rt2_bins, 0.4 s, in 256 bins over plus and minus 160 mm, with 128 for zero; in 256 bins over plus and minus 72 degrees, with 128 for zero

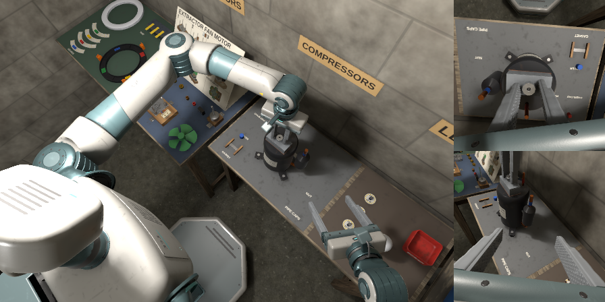R 507 -266 286, 47 64 -61, 80 -59 0, 96. L 591 -9 246, 0 0 -100, -21 98 0, 33. Base. Camera 236 -220 1068, 22 34 -91, 70 -70 -10

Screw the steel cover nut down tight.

0 128 128 128 128 128 128 63 128 128 128 128 127 208 189 128 128 128
